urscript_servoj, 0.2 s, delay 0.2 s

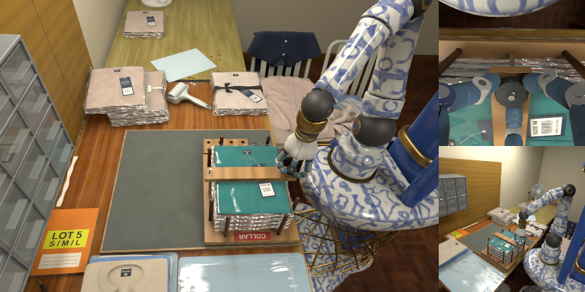R joints 100 21 120 144 156 -49 161, 292 45 163, 0 0 -100, 54 84 0, 26, tips 0 -21 147, 17 10 146, -18 13 146. Torso joints 500. Base. Camera 609 549 856, -12 -66 -74, -99 11 5
servoj([1.7373, 0.3627, 2.0878, 2.5182, 2.7158, -0.8575, 2.8057])
rq_move(209)
set_thumb([0.000, -0.021, 0.147])
set_index([0.017, 0.010, 0.146])
set_middle([-0.018, 0.013, 0.146])
set_torso([0.500])
set_base([0.000, 0.000, 0.0000])

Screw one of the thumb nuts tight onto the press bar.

servoj([1.7162, 0.3750, 2.0751, 2.5183, 2.6997, -0.8633, 2.7600])
rq_move(200)
set_thumb([0.000, -0.024, 0.147])
set_index([0.020, 0.011, 0.146])
set_middle([-0.020, 0.014, 0.147])
set_base([0.000, 0.000, -0.0001])
